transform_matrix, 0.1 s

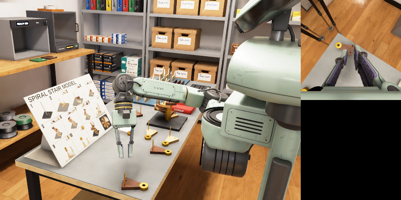R 560 -42 119, -32 39 -87, 77 64 0, 18. Base. Camera 127 628 604, 43 -84 -34, -88 -47 4
matrix: -0.551 0.772 -0.315 0.560 0.669 0.635 0.385 -0.042 0.498 0.001 -0.867 0.119; gripper: 0.018
base: 0.000 0.000 0.000

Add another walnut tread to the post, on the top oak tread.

matrix: -0.637 0.679 -0.365 0.563 0.589 0.734 0.339 -0.028 0.498 0.001 -0.867 0.106
